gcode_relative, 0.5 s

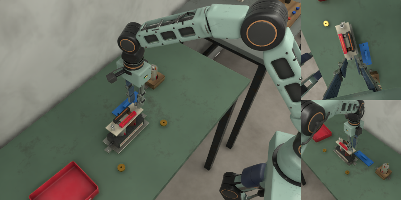R 581 -78 1005, 0 0 -100, 93 -36 0, 29. Base. Camera 333 531 1841, 19 -59 -79, -95 -31 1

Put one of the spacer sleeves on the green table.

G91 G1 X-0.1 Y-0.8 Z-20.0
